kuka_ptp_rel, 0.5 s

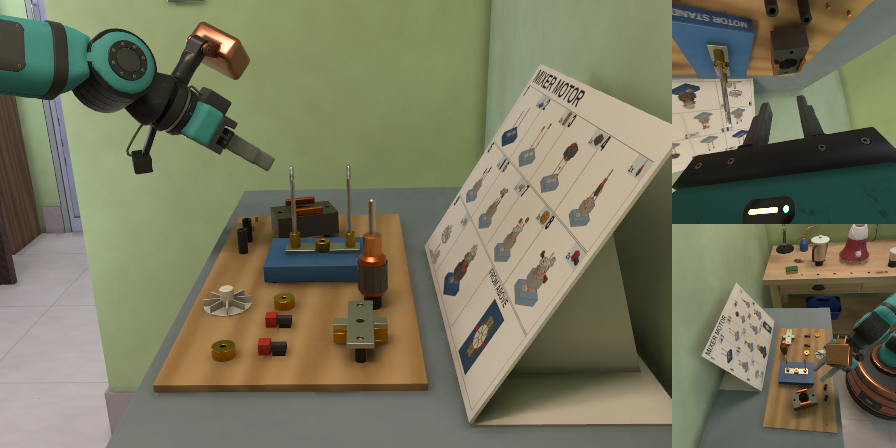R joints -37 -8 112 -22 24 27, 630 386 149, 72 35 -60, -44 90 -1, 35. Camera 691 -532 379, 5 94 -34, 100 -6 -3

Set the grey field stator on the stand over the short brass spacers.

PTP_REL {A1 -5.67, A2 2.22, A3 2.19, A4 -20.67, A5 5.84, A6 28.65}
GRIP(80.1)
